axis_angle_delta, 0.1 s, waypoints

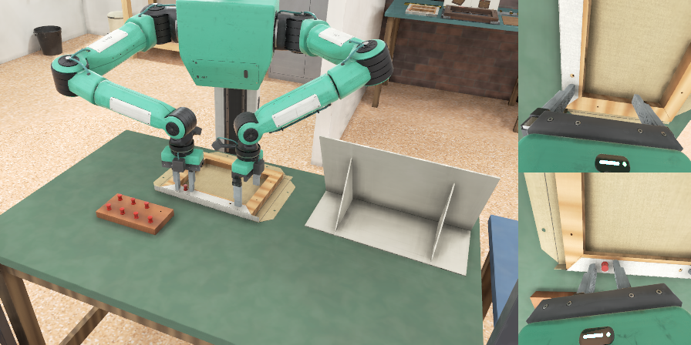R 550 -44 37, 0 0 -100, 4 100 0, 32. L 542 142 35, -1 1 -100, -95 30 1, 110. Base. Camera 1605 290 784, -84 -9 -54, -13 99 3

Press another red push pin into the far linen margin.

right position: 0.2 0.0 1.7; rotation: -0.40 -0.48 -0.78 0.6
left position: -0.1 0.1 1.5; rotation: 0.01 0.91 -0.40 0.9
base: 0.0 -0.1 0.0
